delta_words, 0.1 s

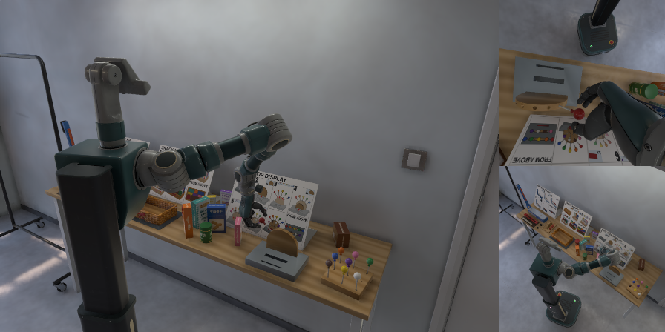R 53 728 1244, 63 72 30, -60 69 -40, 38, tips 15 21 124, 23 73 125, 6 74 126, -10 39 65, -22 40 58. Base. Camera 884, 0 36 93, 100 -1 0

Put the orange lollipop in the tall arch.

R left 4 up 5 near 1 open 6t500495500i500505500m500505499r500501501l501500501 B500500500
